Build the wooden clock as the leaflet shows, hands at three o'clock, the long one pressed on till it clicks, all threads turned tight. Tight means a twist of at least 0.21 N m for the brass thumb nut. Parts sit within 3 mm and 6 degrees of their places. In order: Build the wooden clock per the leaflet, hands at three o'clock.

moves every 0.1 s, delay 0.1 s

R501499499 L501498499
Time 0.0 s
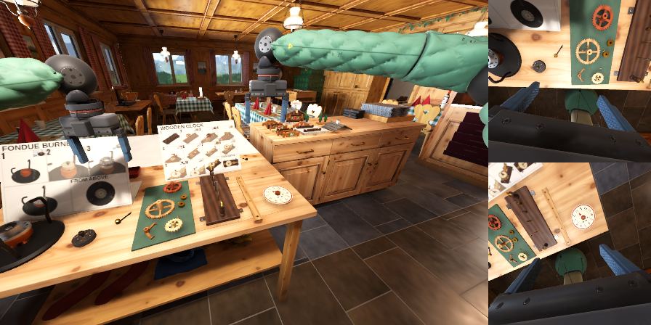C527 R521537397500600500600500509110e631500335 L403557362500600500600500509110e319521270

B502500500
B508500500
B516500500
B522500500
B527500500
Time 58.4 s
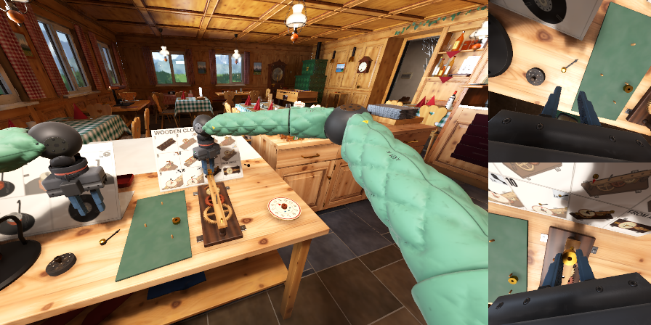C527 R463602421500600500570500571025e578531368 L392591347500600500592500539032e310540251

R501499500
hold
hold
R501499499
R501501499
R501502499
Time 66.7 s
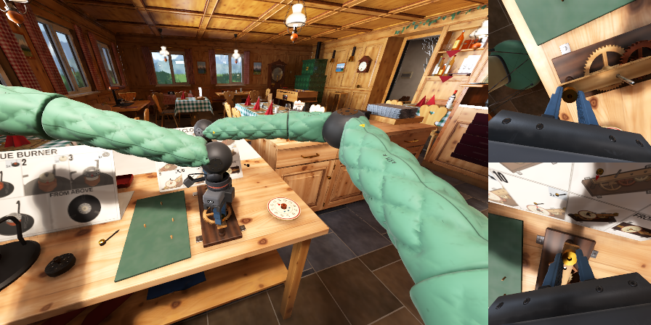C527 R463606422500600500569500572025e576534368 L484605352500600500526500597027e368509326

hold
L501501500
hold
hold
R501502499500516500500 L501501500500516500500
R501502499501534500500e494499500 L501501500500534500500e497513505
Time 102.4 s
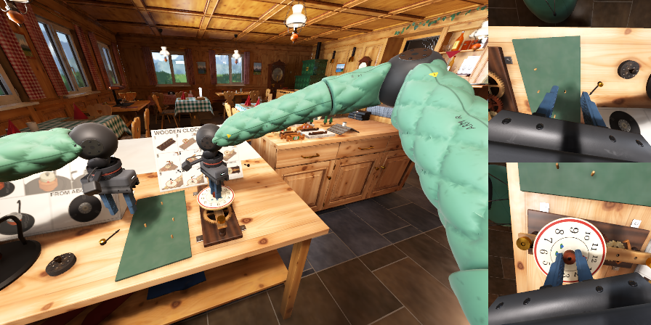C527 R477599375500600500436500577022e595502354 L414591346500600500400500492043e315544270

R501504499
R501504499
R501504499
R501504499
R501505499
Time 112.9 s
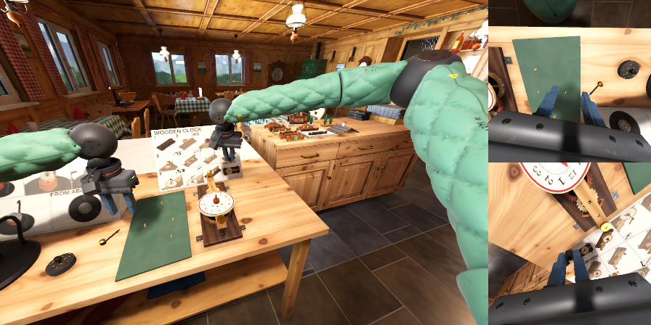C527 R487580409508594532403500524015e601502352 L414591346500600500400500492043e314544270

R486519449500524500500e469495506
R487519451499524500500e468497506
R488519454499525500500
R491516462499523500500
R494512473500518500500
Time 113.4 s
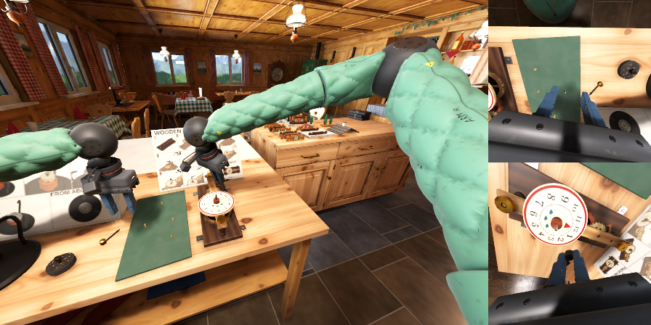C527 R480591383521594526423500563015e587497353 L414591346500600500400500492043e315544271

R497508483500512500500
R499503492500506500500
hold
hold
R501499499
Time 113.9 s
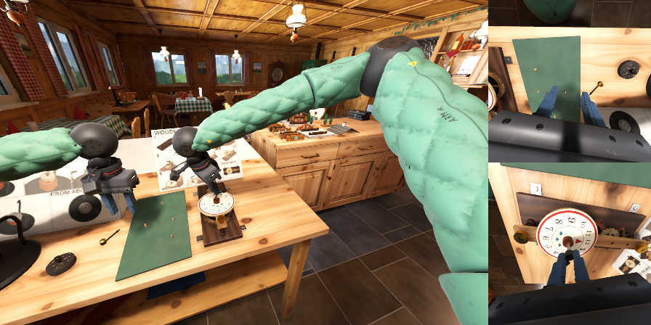C527 R478595375526594521436500577015e581497354 L415591346500600500400500492043e315544271

R501500499
R501501499
R501502499
R501503499
R501503499
R501504499
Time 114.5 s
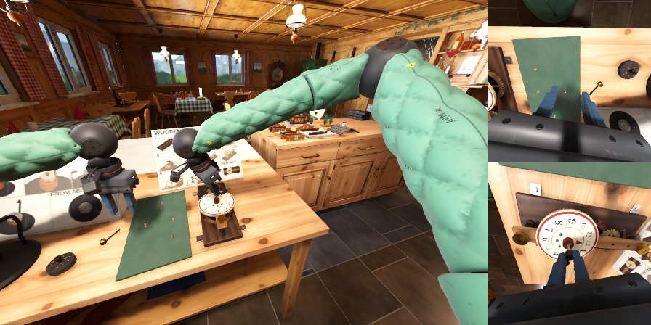C527 R478596375526594521436500577015e581497354 L415591346500600500400500492043e315544271

R501504499
R501504499
R501503499
R501503499
R501503499
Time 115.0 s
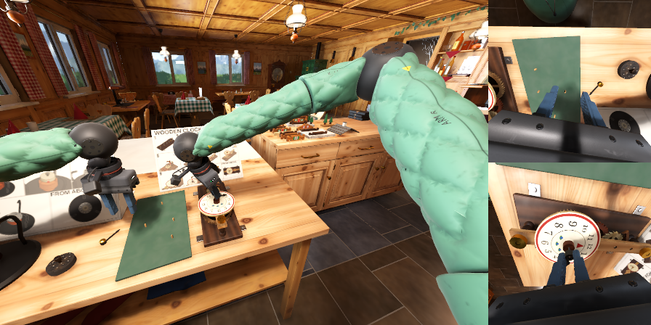C527 R478599375526594521436500577015e581499355 L415591346500600500400500492043e315544271

R500504499
R500504499
R501504499
hold
hold
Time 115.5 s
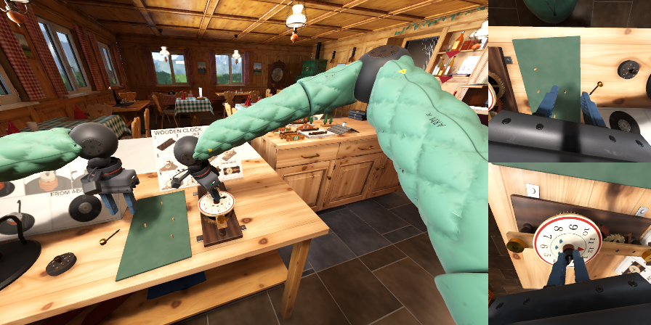C527 R478602375526594521436500577015e580500356 L415591346500600500400500492043e315544271

R501500499500500500518 L501499499500500500489
hold
hold
hold
R501498499
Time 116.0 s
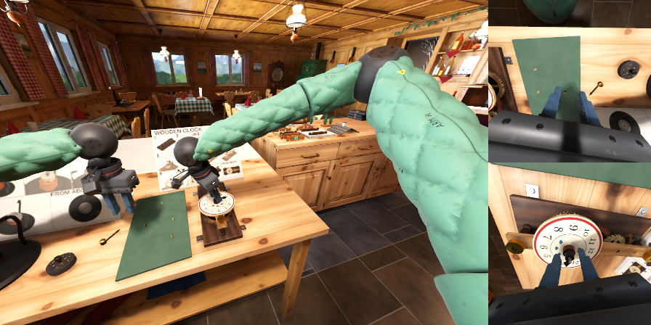C527 R478602375526594521436500577033e580500356 L414591346500600500400500492032e315544271

R502491499 L496502499
R502482499 L490509499
R506472501499500501500e509492495 L479519499
R513467503498500502500e518491492 L471527500
R526468507497500504500 L464533500
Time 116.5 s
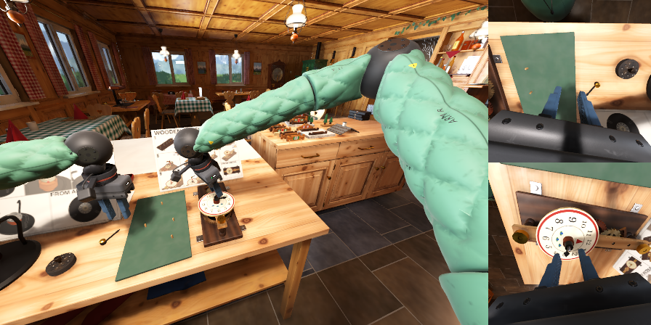C527 R479594376525595520436500577033e582498354 L408597346500600500400500492032e313547266

R538474512496500505500 L462535500
R546482516495500506500 L465533500
R550491516495500506500 L469529500
R552497517495500506500e553519489 L475523500
R552501517495500505500e549520488 L483515500
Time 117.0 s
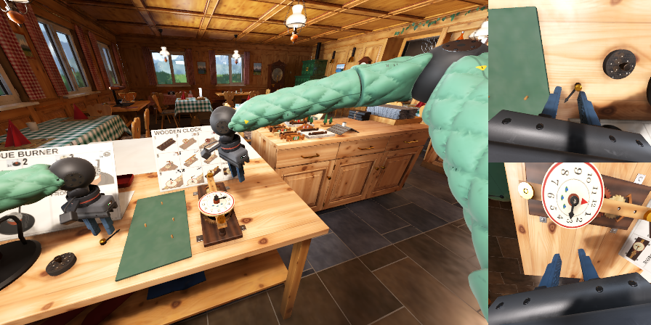C527 R500585383515598513436500577033e609499348 L389615347500600500400500492032e308556252

R551504517495500505500e547523488 L491507500
R551507517495500506500e545526487 L497502499500500500500
R547508515495500506500e539525487
R542509513495500506500e534524488
R533508510496500505500
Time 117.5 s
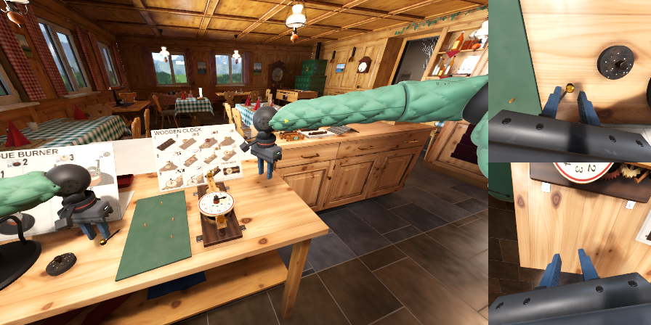C527 R526588392504600504436500577033e635510339 L385618347500600500400500492032e307558248

R522506507497500503500
R511503503
hold
hold
hold
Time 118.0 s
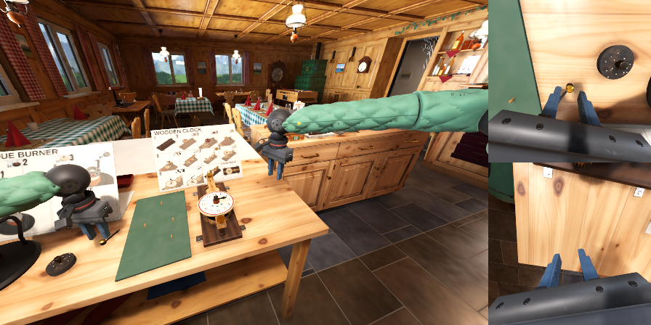C527 R533591394500600500436500577033e643516335 L385618347500600500400500492032e307558248

hold
hold
L501504499
L500511499
L500513499
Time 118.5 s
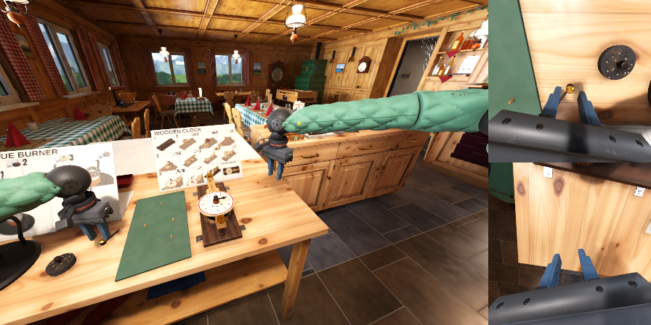C527 R533591394501600500436500577033e643516335 L385620347500600500400500492032e307558248

L501510499
L501506499
L501503499
L501501500
hold
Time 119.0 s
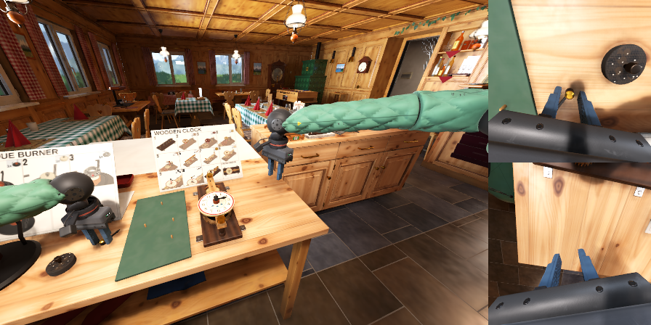C527 R533591394501600500436500577033e643516335 L385625347500600500400500492032e307559248

hold
hold
L501498499500500500468
hold
hold
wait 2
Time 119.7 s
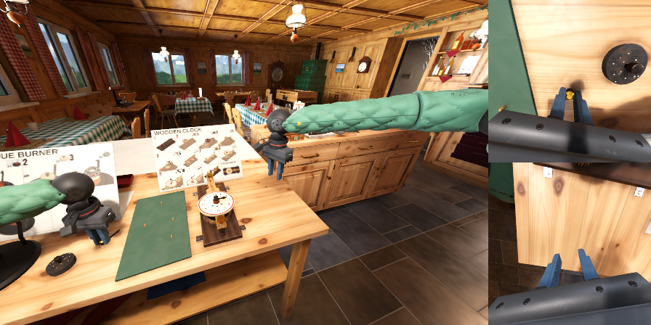C527 R533591394501600500436500577033e643516335 L385625348500600500400500492016e307559249

hold
L501493499
L501485499e501493504
L505474500500499500500
L512463503500497501500
L523458506500495501500
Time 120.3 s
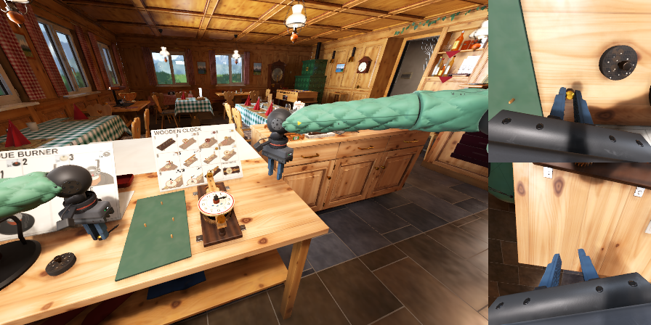C527 R534590394501600500436500577033e644516335 L387617348500600500400500491016e307557249

R502499499500500501500 L533458510500493500500
L541462513500491500500
R501499499 L547466514500491500500e516479551
L549471514500491500500
L549476514500491500500
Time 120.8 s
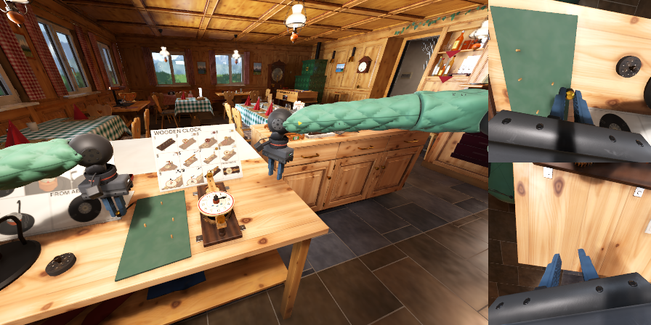C527 R533591394500600500436500577033e644516334 L406598354499600500403499477016e312549266

L551480515500491499500
L553483516500491499500e528482554
L554486517500491500500e532481555
L554489516500491500500e534485553
L555493516500491500500e536489552
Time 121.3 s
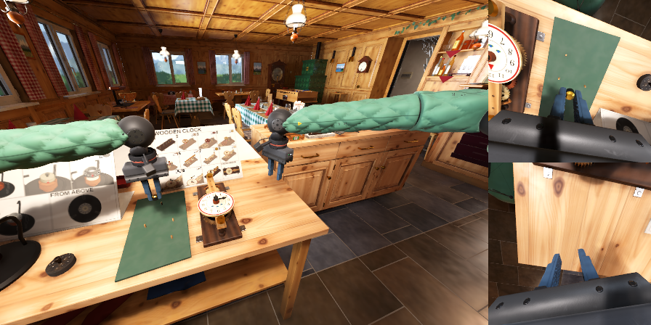C527 R533591394500600500436500577033e643516334 L433590362500600499408499461016e325539293

L555496516501491500500e538491550
L555500516501491500500e540492548
L554505516500491499500e542495546
L551509515500491499500e541499542
L546512514501490500500e539502538
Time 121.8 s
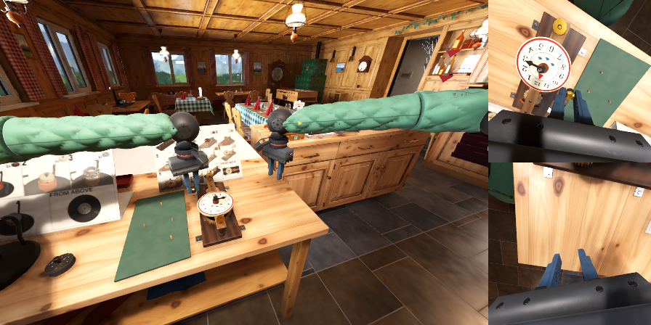C527 R533591394500600500436500577033e643516334 L462590371500600499416499446016e345532317

L536512511501492500500e530505529
L525509507500494499500e523506521
L514506503500496499500
hold
hold
